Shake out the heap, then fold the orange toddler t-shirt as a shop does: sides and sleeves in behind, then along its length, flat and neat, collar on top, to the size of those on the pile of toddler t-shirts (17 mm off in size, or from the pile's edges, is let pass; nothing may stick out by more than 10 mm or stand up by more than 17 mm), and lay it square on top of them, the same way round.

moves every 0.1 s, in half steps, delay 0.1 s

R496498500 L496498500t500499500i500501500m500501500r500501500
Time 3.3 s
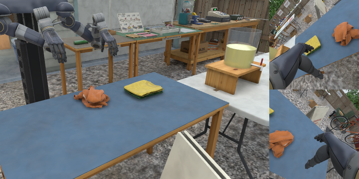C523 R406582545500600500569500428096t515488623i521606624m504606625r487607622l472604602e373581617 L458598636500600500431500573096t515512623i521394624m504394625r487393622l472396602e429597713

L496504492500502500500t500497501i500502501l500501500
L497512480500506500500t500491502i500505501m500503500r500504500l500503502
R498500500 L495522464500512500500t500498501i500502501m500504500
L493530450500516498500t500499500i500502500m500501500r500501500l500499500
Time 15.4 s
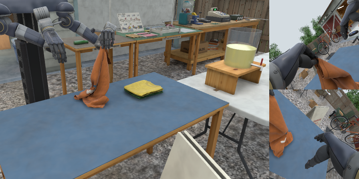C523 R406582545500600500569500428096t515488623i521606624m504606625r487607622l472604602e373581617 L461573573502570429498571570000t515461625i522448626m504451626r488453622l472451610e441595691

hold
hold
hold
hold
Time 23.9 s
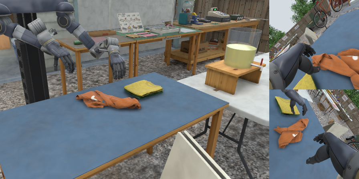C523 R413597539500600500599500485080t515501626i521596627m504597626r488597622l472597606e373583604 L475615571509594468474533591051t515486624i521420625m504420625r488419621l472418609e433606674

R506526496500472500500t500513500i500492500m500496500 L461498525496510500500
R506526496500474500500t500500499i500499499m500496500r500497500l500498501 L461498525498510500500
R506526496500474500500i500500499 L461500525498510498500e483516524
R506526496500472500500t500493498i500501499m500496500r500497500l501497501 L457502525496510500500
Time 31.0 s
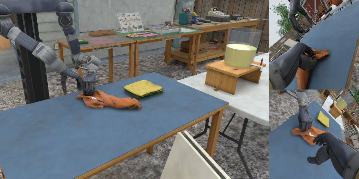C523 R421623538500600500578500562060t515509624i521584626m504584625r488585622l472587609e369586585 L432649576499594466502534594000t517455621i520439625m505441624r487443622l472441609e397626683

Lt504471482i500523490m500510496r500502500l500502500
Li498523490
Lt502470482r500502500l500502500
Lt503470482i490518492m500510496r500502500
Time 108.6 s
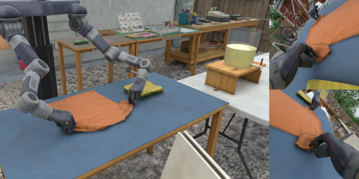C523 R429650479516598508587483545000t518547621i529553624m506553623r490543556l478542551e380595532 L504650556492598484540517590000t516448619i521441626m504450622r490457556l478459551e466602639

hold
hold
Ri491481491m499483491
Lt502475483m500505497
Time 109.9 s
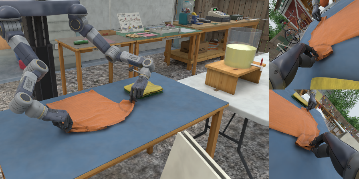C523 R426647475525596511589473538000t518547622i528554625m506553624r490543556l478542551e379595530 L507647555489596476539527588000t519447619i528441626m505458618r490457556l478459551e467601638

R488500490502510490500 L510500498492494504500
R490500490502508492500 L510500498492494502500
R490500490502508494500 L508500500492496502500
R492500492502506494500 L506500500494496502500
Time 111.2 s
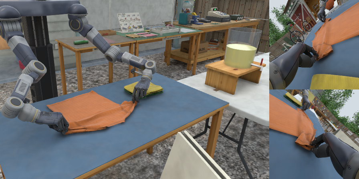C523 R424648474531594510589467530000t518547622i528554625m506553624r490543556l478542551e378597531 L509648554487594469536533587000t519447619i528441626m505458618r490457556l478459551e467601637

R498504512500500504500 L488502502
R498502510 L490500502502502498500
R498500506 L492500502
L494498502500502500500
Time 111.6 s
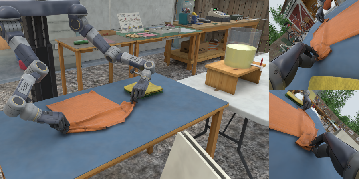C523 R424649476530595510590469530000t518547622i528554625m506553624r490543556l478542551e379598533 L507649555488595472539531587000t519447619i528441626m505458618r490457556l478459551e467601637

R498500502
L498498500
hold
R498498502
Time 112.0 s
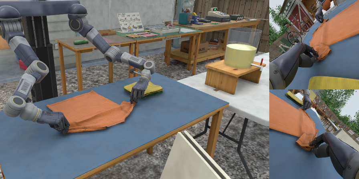C523 R424649476530595510590469530000t518547622i528554625m506553624r490543556l478542551e379598533 L507649555487595472539531587000t519447619i528441626m505458618r490457556l478459551e467601637

Rt501523487i492486493m499488493r500500502l501499501
R496498502t499504498i494496498m500498499r500499504l501498505
R496498500t497490503i497503500m500505502r500498508l500499505
R496496500t497487503i499503500m501507502l500499504
R496496500t496484503i499504500m501510502r500499505
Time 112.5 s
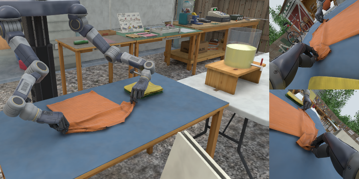C523 R424649476530595510590469530000t517543623i524557625m506555624r490541562l478540556e379598533 L507649555487595472539531587000t519447619i528441626m505458618r490457556l478459551e467601637

Rt498491501m501506501l500500502
R496498500t500495500i500504500m500504500r500500502l500500502
R496496500
R496496500t500497500i500504500m500503500
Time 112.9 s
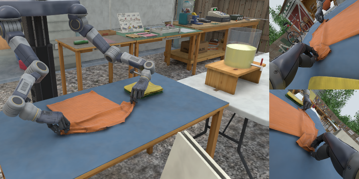C523 R423648475530595510590469530016t515531625i523562626m507563626r490540566l478540558e379598533 L507649555487595472539531587000t519447619i528441626m505458618r490457556l478459551e467601637

Rt500498500i500503500
R496498502m500502500l501499501
hold
hold
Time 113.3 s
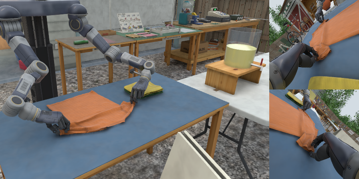C523 R423648475530595510590469530021t515529625i523565625m506565625r490540566l479539560e379598533 L507649555487595472539531587000t519447619i528441626m505458618r490457556l478459551e467601637

hold
R492484500498500502500t500499500i500501500m500501500
R484468498498500504500t500497500i500502500m500502500
R478456501498500506500
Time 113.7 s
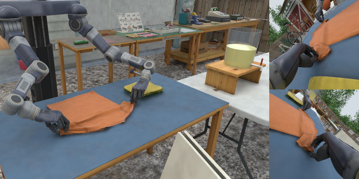C523 R421645475528596509591470530023t515528625i523566625m506566625r490540566l479539560e379598533 L507649555487595472539531587000t519447619i528441626m505458618r490457556l478459551e467601637

R476450509498498508500
R481454524498496508500
R485460536498496506500
R489466550498496504500
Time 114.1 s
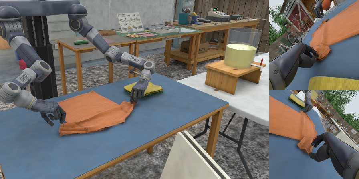C523 R417635479523597508591476533026t515526625i523567625m506567625r490540566l479539560e382598538 L507649555487595472539531587000t519447619i528441626m505458618r490457556l478459551e467601637

R492470560500496504500
R496472568500496504500e519512548
R498474572500494504500
R498478570500496504500e489532546
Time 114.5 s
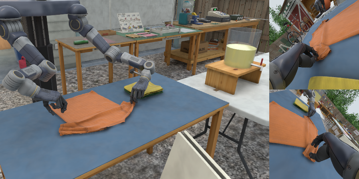C523 R416629494520598507591479536026t515526625i523567626m506567625r490540566l479539560e385602550 L507649555487595472539531587000t519447619i528441626m505458618r490457556l478459551e467601637

R500482566500496504500e449558535
R502484570500496504500e435562530
R502484580500496502500e443552535
R504486586500494502500e451542539
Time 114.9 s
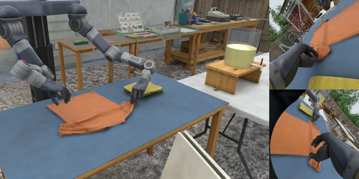C523 R416625510517598506591482539026t515526625i523567626m506567625r490540566l479539560e374614558 L507649555487595472539531587000t519447619i528441626m505458618r490457556l478459551e467601637

R506488588500494504500e461530539
R506490584500496504500e471522541
R504494580500496504500
R504498576498494504500
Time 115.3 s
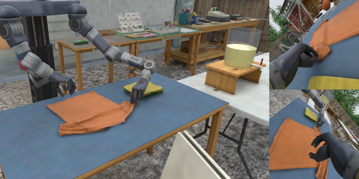C523 R418623531512599506589486543026t515526625i523567626m506567625r490540566l479539560e366620567 L507649555487595472539531587000t519447619i528441626m505458618r490457556l478459551e467601637

R504500574498492506500
R504500572496490508500
R506502572496490508500
R506504572496490508500
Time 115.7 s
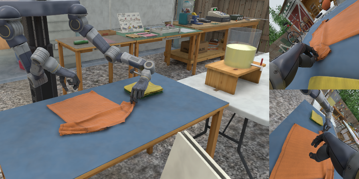C523 R419623545507600503587492549026t515526625i523567626m506567625r490540566l479539560e359623573 L507649555487595472539531587000t519447619i528441626m505458618r490457556l478459551e467601636

R506506572496492508500
R508508572496492508500
R510510572496490508500
R510510574496490506500
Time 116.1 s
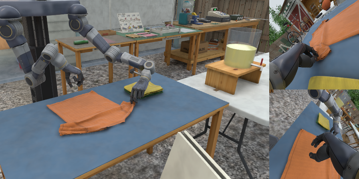C523 R421625561501600500584500555026t515526625i523567626m506567625r490540566l479539560e355625577 L507649555487595472539531587000t519447619i528441626m505458618r490457556l478459551e467601636

R510512574496490506500
R510516570496492508500e494500516
R510516566496492508500e498500516
R509514556498492504500e498500510
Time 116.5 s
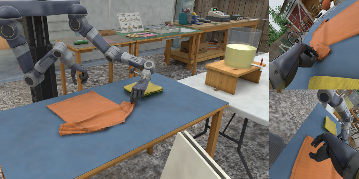C523 R424629576495600496580507560026t515526625i523567626m506567625r490540566l479539560e353625580 L507649555487595472539531587000t519447619i528441626m505458618r490457556l478459551e467601636

R505510540498494502500
R501508524
R500502510
R498500502500500500500
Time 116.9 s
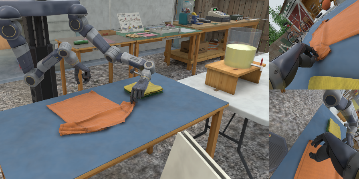C523 R425631583494600494578508562026t515526625i523567626m506567625r490540566l479539560e352625580 L507649555487595472539531587000t519447619i528441626m505458618r490457556l478459551e467601636

hold
hold
R496500490
R495502476502498498500
R493506464
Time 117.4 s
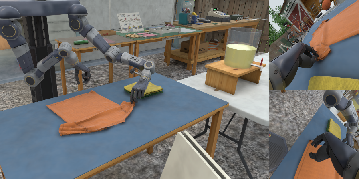C523 R425631581494600495578508562026t515526625i523567626m506567625r490540566l479539560e352625580 L507649555487595472539531587000t519447619i528441626m505458618r490457556l478459551e467601636

R491510454502498498500
R491514452504498496500
R491518456504498496500
R491522460502498496500
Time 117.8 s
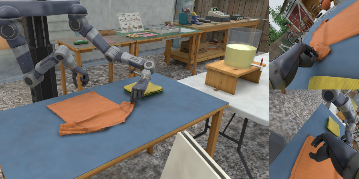C523 R423634571496600497577505564026t515526625i523567626m506567625r490540566l479539560e351625578 L507649555487595472539531587000t519447619i528441626m505458618r490457556l478459551e467601636

R491524464502496496500
R491526468502496496500
R491526472502498496500
R493528476502498496500
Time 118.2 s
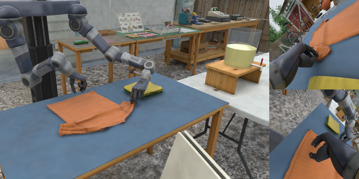C523 R422639564499600499575502566026t515526625i523567626m506567625r490540566l479539560e348626577 L507649555487595472539531587000t519447619i528441626m505458618r490457556l478459551e467601636

R491530480
R492532486
R494532490
R494526494
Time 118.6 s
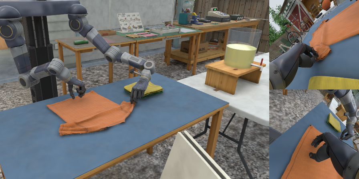C523 R421646559500600500575500566026t515526625i523567626m506567625r490540566l479539560e345627576 L507649555487595472539531587000t519447619i528441626m505458618r490457556l478459551e467601636

R494518498
R496508498
R498502500
hold
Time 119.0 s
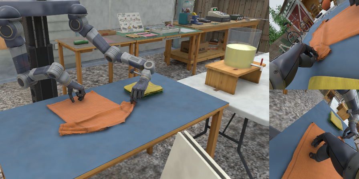C523 R421650559500600500575500566026t515526625i523567625m506567625r490540566l479539560e344627576 L507649555487595472539531587000t519447619i528441626m505458618r490457556l478459551e467601636

hold
R496500502
R494500504
R492500508
R490500510
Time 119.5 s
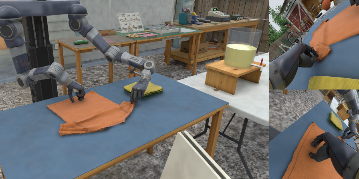C523 R420650560500600500575500566026t515526625i523567625m506567625r490540566l479539560e342627576 L507649555487595472539531587000t519447619i528441626m505458618r490457556l478459551e467601636

R488500510t501501500
R488500510i501500500
R488500510
R490500510
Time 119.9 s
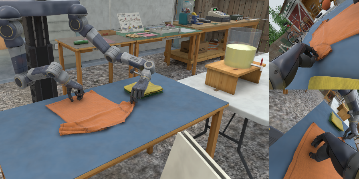C523 R418650562500600500575500566025t515527625i524567625m506567625r490540566l479539560e339627576 L507649555487595472539531587000t519447619i528441626m505458618r490457556l478459551e467601636

R492500508
R494500506i500501500
Rt500499500
hold
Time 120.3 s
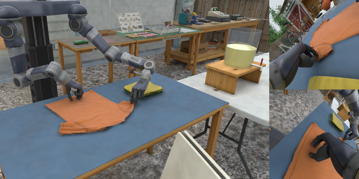C523 R417650563500600500575500566026t515526625i524567625m506567625r490540566l479539560e337627576 L507649555487595472539531587000t519447619i528441626m505458618r490457556l478459551e467601636

hold
R498488502t500500499i499500500
R500476506t500501500
R504468510t501507499i499497499m500497499r500500499l500500499
R508468514t501514497i499493499m500493498r500500497l500500498
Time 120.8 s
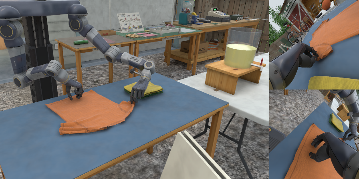C523 R417646564500600500575500566026t515527624i523567625m506567625r490540566l479539560e340627576 L507649555487595472539531587000t519447619i528441626m505458618r490457556l478459551e467601636

R511478522500498500500t500500501i500499500m500499500r499500500l500500501
R517490530t500502500i500499500m500499500r500500499l500501500
R523496537498498502500t499493502i501502501m500503501r500500502l500500501
R527496541r500500501
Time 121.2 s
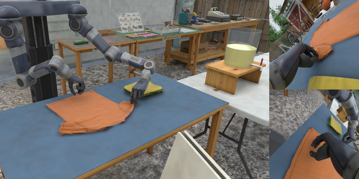C523 R421643569499600499574501567017t515532624i523564625m506564625r490540565l479539559e343627576 L507649555487595472539531587000t519447619i528441626m505458618r490457556l478459551e467601636

R531496543498498502500e524496513
R533498547e528494515
R533498549
R533498547498498500500
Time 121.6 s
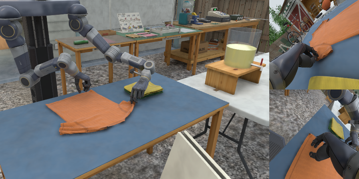C523 R429642580498600498573503568022t515529625i524565626m506565625r490540566l479539559e348626579 L507649555487595472539531587000t519447619i528441626m505458618r490457556l478459551e467601636

R531498545498498502500
R529498543
R527504539500498500500
R523512535
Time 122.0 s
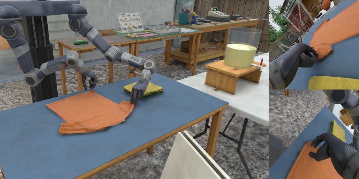C523 R435642589496600497573505569022t515528625i524565626m506565625r490540566l479539559e354624581 L507649555487595472539531587000t519447619i528441626m505458618r490457556l478459551e467601636

R515524524500500500500
R508532514
R502530506
R500520502
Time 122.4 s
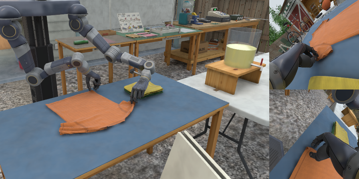C523 R439648594496600497572505569022t515528625i524565626m506565625r490540566l479539559e354624581 L507649555487595472539531587000t519447619i528441626m505458618r490457556l478459551e467601636

R498510500
hold
hold
R496500498t500503500i500497500m500497500
R494500498t501508498i500496499m500497499r500500499
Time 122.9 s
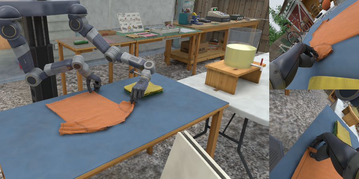C523 R439650594496600497572505569021t515529625i524565626m506565625r490540566l479539559e353625581 L507649555487595472539531587000t519447619i528441626m505458618r490457556l478459551e467601636

R494500498t502521493i499490497m499491497r500500497l500500498
R494498498t504534485i497483494m499485493l501500497
R494498496t505535481i497482493m499483492r500500497
Rt504527485r500500497l501501497
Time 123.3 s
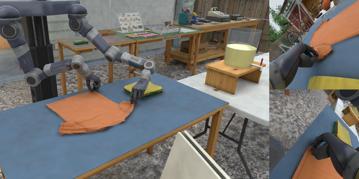C523 R438650593496600497572505569000t516545620i523557624m506556622r490540563l479539557e352625581 L507649555487595472539531587000t519447619i528441626m505458618r490457556l478459551e467601636

R494500498i498483493m500488494r500500497
R494498498t504526484i497482492m500487494r500500497l500500498
Rt504527484i496481492m499486493r500500497l500500498
Rt504528483m497485493l500500498
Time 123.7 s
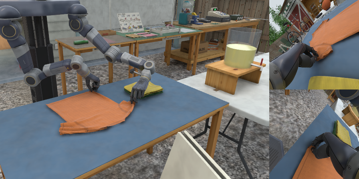C523 R437650592496600497572505569000t517547620i523557624m508556622r490540560l479540554e352625581 L507649555487595472539531587000t519447619i528441626m505458618r490457556l478459551e467601636

Ri496481492r500501498l500501498
Ri498480491r500501498l500501498
Rt506528483
Rr500501499l500501499
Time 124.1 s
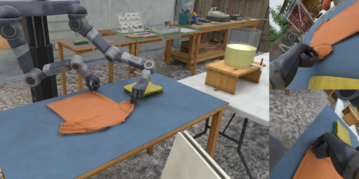C523 R438650592496600497572505569000t513548620i517558625m501552622r490541557l478541552e352625581 L507649555487595472539531587000t519447619i528441626m505458618r490457556l478459551e467601636

hold
Rr499501499
Rr499501499
Rr499501499
Rr500502499
hold
Rr500501500 L498496500
R496496500500500498500 L496488500500502498500
R496492500 L496480500502502496500
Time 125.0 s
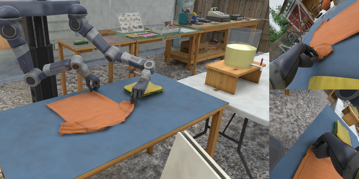C523 R437650592497600497572505569000t514548620i517558625m501553622r490543556l478542551e351625580 L507648555487595472540531586000t519447619i528441626m505458618r490457556l478459551e467601637

R496490500502500498500 L494478498502502494500
R496490498502500498500 L492476498500504494500
R496490496502500496500 L492474496500504496500
R494490496502500496500 L490472494502504496500
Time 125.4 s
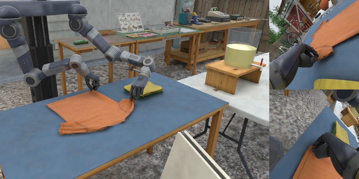C523 R437648592499600498572502569000t514548620i517558625m501553622r490543556l478542551e351625580 L506643554490596473543529586000t519447619i528441626m505458618r490457556l478459551e467601638

R494488496504500498500 L488472490502504494500
R492486496504500498500 L484468488502504492500
R490486494504500496500 L480466485502504492500
R488486492504500496500 L476464481502506492500e508490500
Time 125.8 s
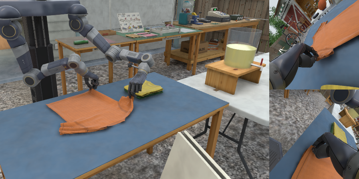C523 R436645591500600501572499569000t514548620i517558625m501553622r490543556l478542551e350626580 L503637551495597475547524585000t519447619i528441626m505458618r490457556l478459551e467600638

R488484490504500494500 L471464475502506492500
R486484488504500494500 L467464469502506492500
R484484486504500496500 L461466465502508490500
R480484483504500496500 L457468461502508488500
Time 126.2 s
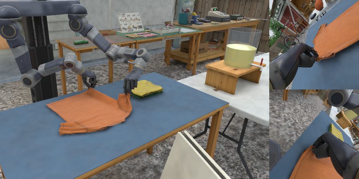C523 R433641588505600505572494569000t514548620i517558625m501553622r490543556l478542551e348626579 L496628544501597477554519582000t519447619i528441626m505458618r490457556l478459551e469599636

R478486483504500494500 L449470455502508488500
R479490479504500494500 L445474451502508488500
R477492479506500494500 L443482447502508488500
R475494479506500494500 L441488444502508488500e501484464
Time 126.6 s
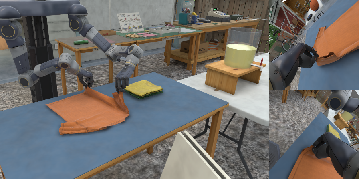C523 R429639584508599508572488568000t514548620i517558625m501553622r490543556l478542551e343627577 L486624534507598479559513579000t519447619i528441626m505458618r490457556l478459551e469597630

R477494477506500494500 L439494444502508488500e501484462
R477498479506500494500 L441502446502508488500
R477502479504500494500 L443510449502508488500
R479504479504500494500 L447514453502506488500
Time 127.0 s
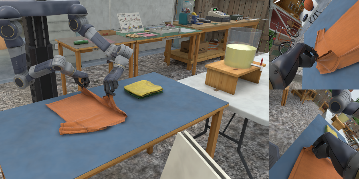C523 R424639579514598512571482568000t514548620i517558625m501553622r490543556l478542551e338628576 L472625520516597481566504575000t519446619i528441626m505458618r490457556l478459551e468594621

R480506483506500496500 L451520457502506490500
R482508486506500496500 L457522461502508490500
R484510488504500494500 L463526467502508490500
R486510490504500496500 L467528473502506490500
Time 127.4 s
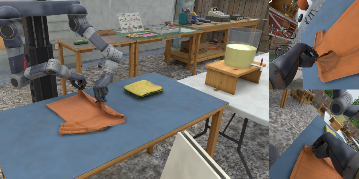C523 R421641576517597516571476567000t514548620i517558625m501553622r490543556l478542551e332628575 L464631512522596482570497572000t519446619i528441626m505458618r490457556l478459551e465593613

R488510492504500496500 L473530479502506490500
R490512494502500496500 L478528481500506492500
R492510494502500496500 L482528486500504494500
R494510496504500496500 L484528490502504494500
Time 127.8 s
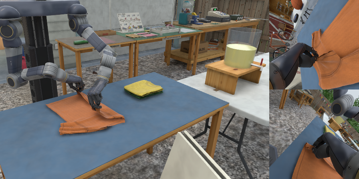C523 R419643574520596519570473566000t514548620i517558625m501553622r490543556l478542551e329627575 L460637508527595483572492569000t519446619i528441626m505458618r490457556l478459551e461594609

R496510498 L488526494502504494500e494496488
R496510500502500498500 L492522496500504494500
R496508500502500498500 L494518498500504494500
R496508500502500498500 L494518500500504494500
